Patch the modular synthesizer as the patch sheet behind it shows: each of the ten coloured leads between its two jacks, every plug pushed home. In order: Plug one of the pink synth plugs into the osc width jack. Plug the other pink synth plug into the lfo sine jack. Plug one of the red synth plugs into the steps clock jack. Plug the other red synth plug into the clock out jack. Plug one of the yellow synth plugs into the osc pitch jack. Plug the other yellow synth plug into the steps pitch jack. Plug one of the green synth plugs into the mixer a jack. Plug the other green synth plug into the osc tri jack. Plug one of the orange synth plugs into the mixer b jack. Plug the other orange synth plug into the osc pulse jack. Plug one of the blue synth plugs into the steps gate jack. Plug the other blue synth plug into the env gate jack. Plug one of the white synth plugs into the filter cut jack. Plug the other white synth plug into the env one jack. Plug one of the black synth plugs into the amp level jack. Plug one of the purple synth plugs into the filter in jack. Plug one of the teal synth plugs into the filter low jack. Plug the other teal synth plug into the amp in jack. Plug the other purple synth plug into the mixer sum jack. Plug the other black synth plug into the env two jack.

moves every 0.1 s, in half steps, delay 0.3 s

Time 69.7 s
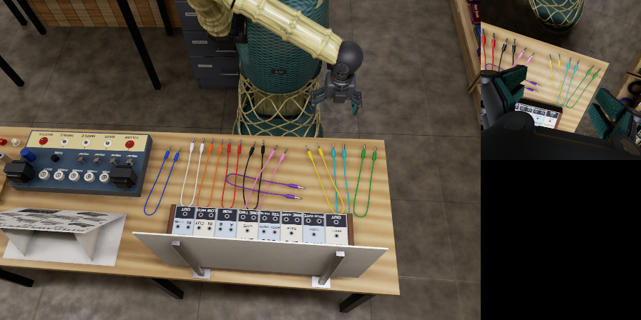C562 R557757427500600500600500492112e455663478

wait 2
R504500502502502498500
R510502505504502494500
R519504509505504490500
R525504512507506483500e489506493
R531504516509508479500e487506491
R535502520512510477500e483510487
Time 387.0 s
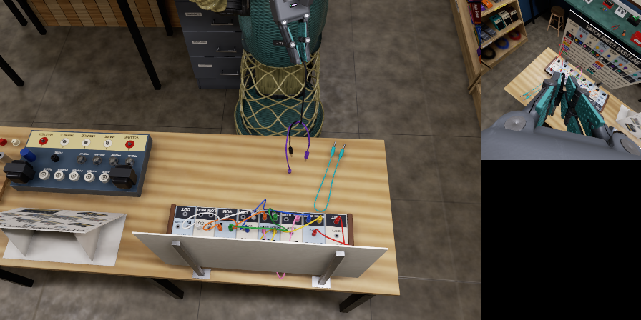C562 R525684417520577439405500469012e415679509

hold
hold
hold
hold
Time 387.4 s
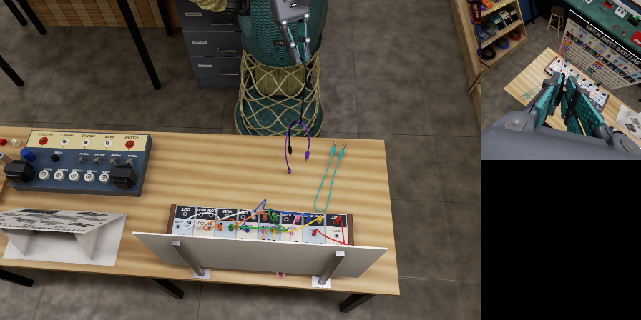C562 R525684417520577439405500469012e415679509

hold
R500504502
R500512502
R500528500
R500546500
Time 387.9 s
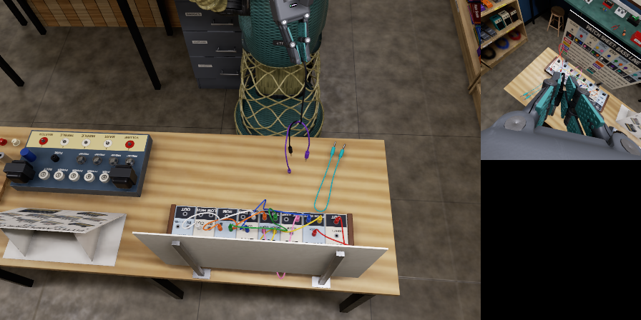C562 R525684417520577439405500469012e415679509

R500564498
R494574500
R480578499500502500500e464530495
R460580499500506500500
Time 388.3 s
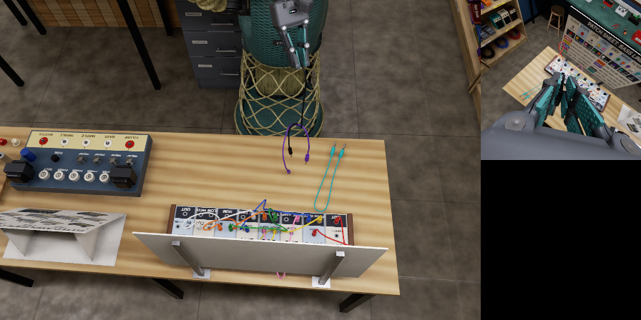C562 R524690417520576439405500469012e413681508

R438582497500508498500
R419580496500508500500
R410580497502510500500
R408580497502512500500
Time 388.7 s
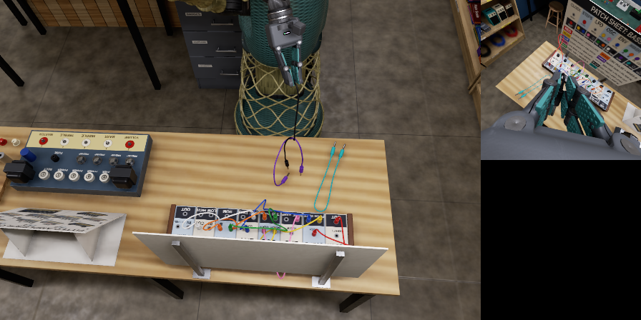C562 R520707416519576438404500471012e405686508

R407582495500512500500
R407582495498512500500e432552525
R407580495492512501500e430558529
R407580495484512499500
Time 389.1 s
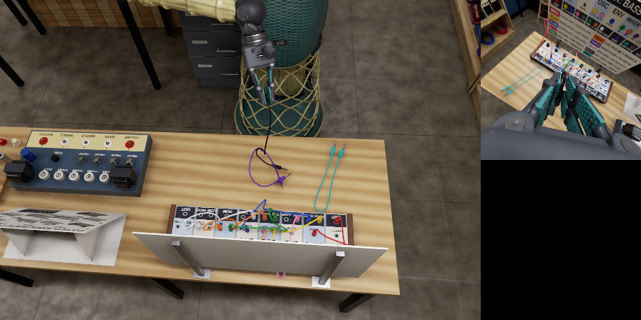C562 R501725416515576437402501478012e390695513

R408580497478512498500
R408578497474510496500
R408578499470510498500
R408580497470512498500
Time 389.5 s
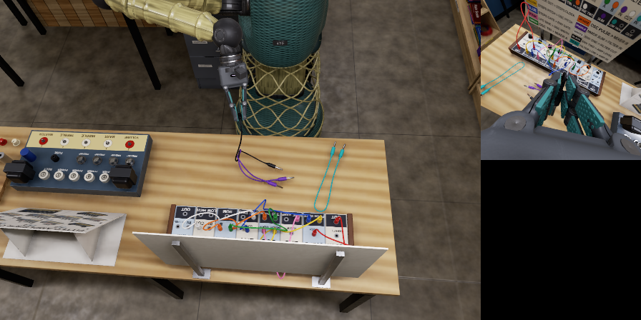C562 R481743414509572431401500487012e374708519

R408578483470512498500e443594538
R407580465470512500500
R405578441470512500500
R408570422470510500500
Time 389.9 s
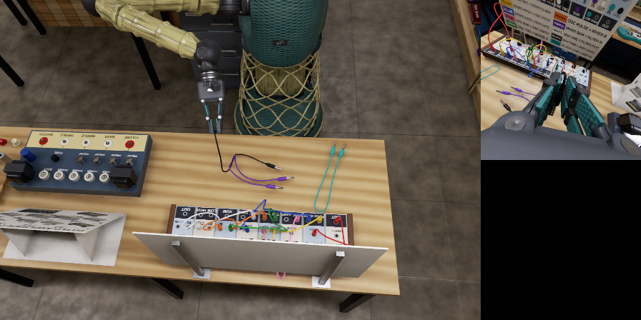C562 R460760414505555417400500495012e359725530

R415560410470510502500
R425550403470510502500
R444530398468506502500
R464512396468504502500
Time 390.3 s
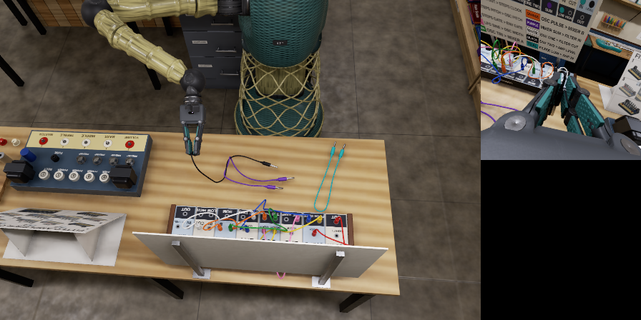C562 R440777402498536407400501503012e351743534

R482506395472502502500
R490510396476500502500
R495524404482500501500
R496536418488500501500
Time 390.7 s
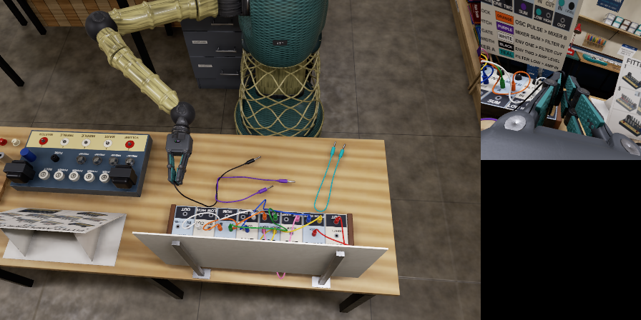C562 R427785380493515401400500508012e353753526

R498546442
R499550466
R501544484
R504536494
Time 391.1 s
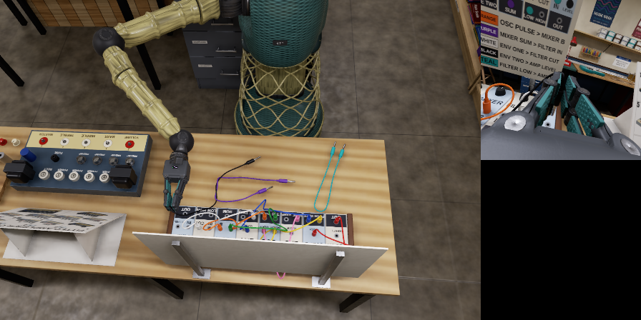C562 R424790360493501400400500507012e360759512

R504522498
R502510500
hold
hold
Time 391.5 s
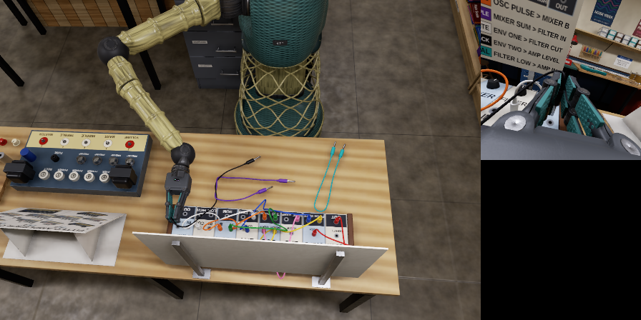C562 R424800355493501400400500507012e362765507

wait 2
R500500502
R498502502
R498502502
R500504500
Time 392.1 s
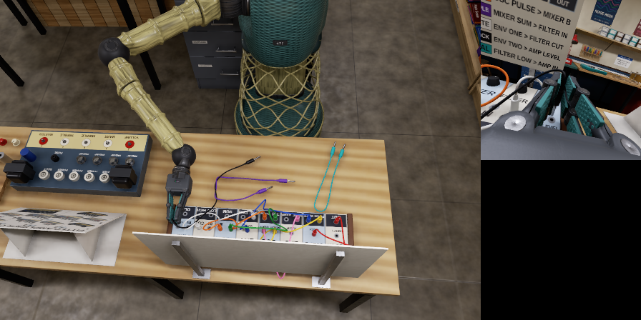C562 R424802355493501400400500507012e363765507

R502508500
R502510500
R500508502
R500508502
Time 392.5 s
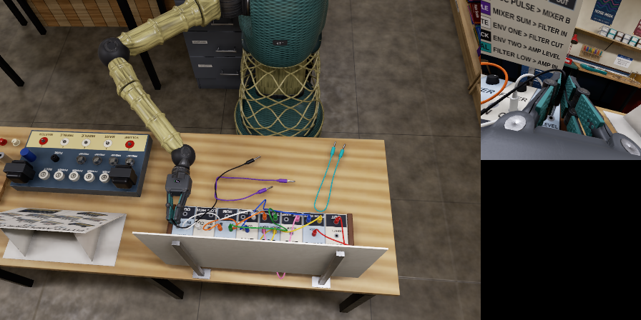C562 R424803356493501400400500507012e362766507

R502508500
R502510500
R502512500
R502512500
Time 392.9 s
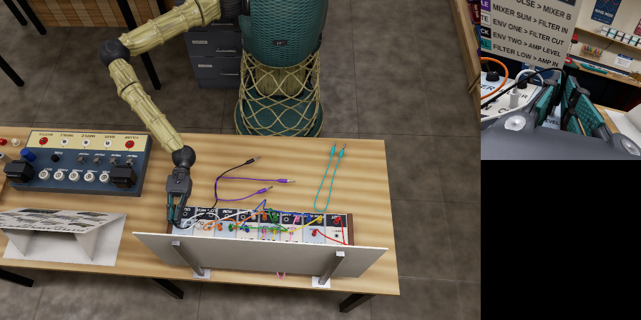C562 R424805356493501400400501507012e362767507

R502508500
hold
hold
hold
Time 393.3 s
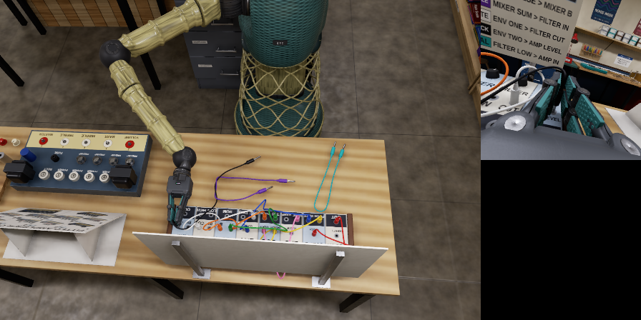C562 R424807356492500400400500508012e363768506

R502510500
R502514500
R502518500
R500514500
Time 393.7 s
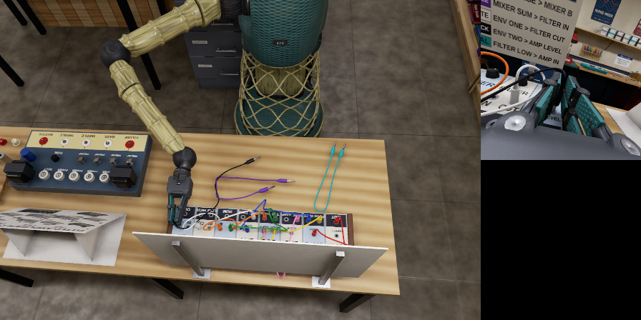C562 R424807356492500400400500508012e363768506

R502516500
R502520498
R502524498502500500500
R500528498
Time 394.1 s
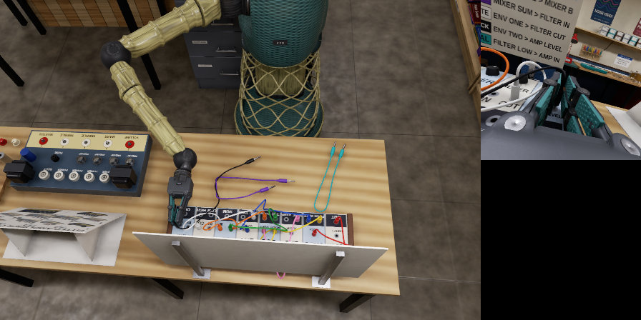C562 R424809356492500400400500508012e363769506

R500524498
R500522498
R500522498
R500526498
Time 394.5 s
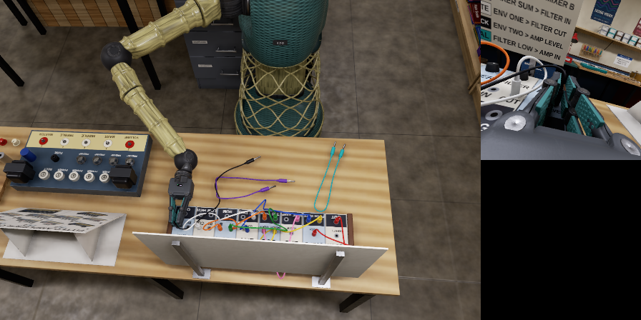C562 R424811356492500400400500508012e363770506

hold
hold
R500516498504500500510
R500506500504500500508
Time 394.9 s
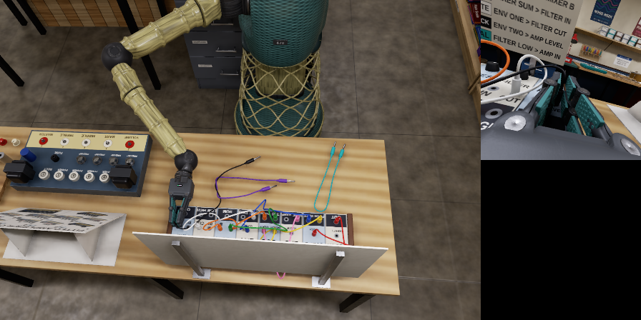C562 R424812356492499400400500508012e363771505

R500494504
R501488514
R505486540
R507488564
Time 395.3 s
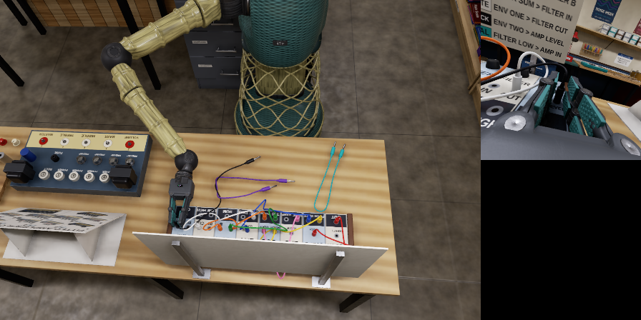C562 R424813356492501400400500508020e363771505

R506484576
R506476576500500500513
R506464556
R504458534500500500533
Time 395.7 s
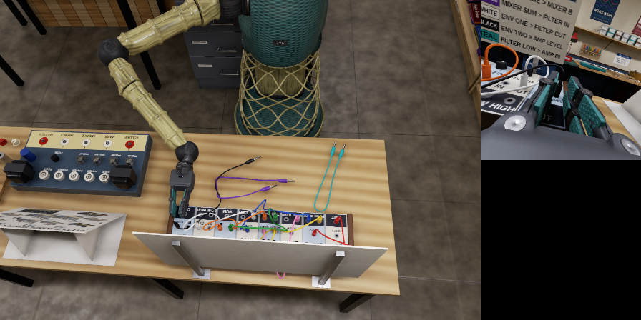C562 R425810366492500400400500508020e360770511

R503466516e493494515
R500480506
hold
R502496500
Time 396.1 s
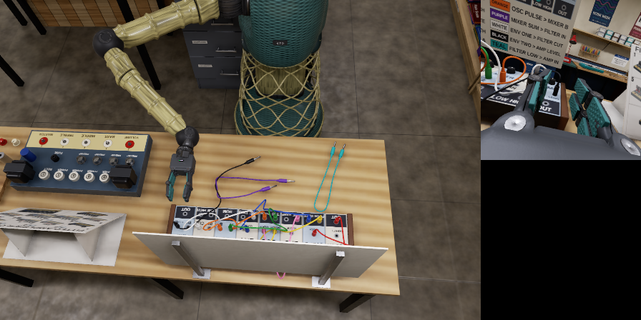C562 R426803376492500400400500508055e354767520

hold
R502498500
hold
R502494500
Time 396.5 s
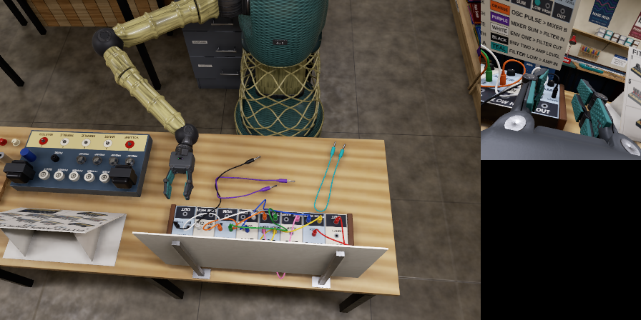C562 R425801377492501400400500508055e354766521

R502484500
R502468502502500500500
R502458506506500500500
R501462512516500499500
R501476520530500498500
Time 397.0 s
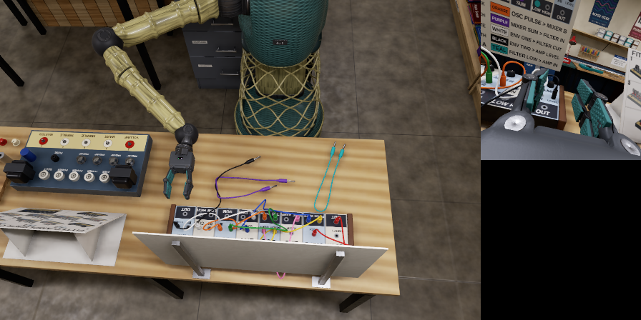C562 R425799377492500400400500508055e354766521

R506488530542500497500
R509496535548500496500
R521502535550500496500
R535504534554500496500
